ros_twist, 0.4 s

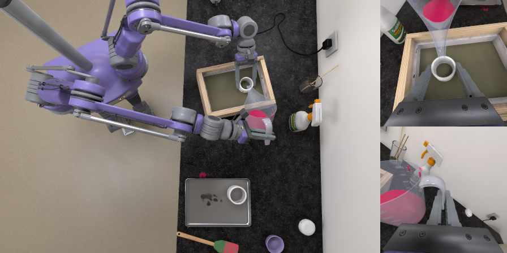R 540 533 205, 50 81 -31, 78 -26 57, 7. L 305 587 78, 68 -19 -71, -27 -96 0, 59. Camera 485 222 1147, -11 6 -99, 45 89 1

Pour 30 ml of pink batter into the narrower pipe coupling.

right_twist: {linear: {x: -0.007, y: 0.002, z: 0.012}, angular: {x: -0.03, y: -0.06, z: 0.00}}
right_gripper: {position: 0.000}
left_twist: {linear: {x: 0.000, y: 0.000, z: 0.000}, angular: {x: 0.00, y: 0.00, z: 0.00}}
left_gripper: {position: 0.053}
